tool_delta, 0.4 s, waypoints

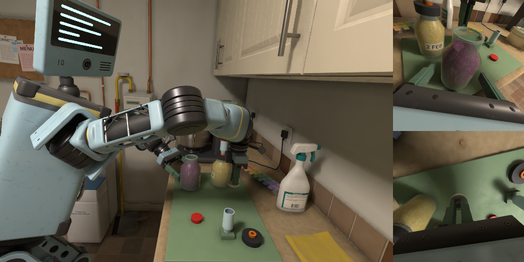R 170 376 681, 1 100 -1, 6 -1 -100, 12. L -27 405 791, 77 42 -48, -53 0 -85, 101. Base. Camera 478, 2 27 96, 100 -6 0

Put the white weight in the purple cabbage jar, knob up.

R430454442501499503488 L506500528501499499500 B500500501
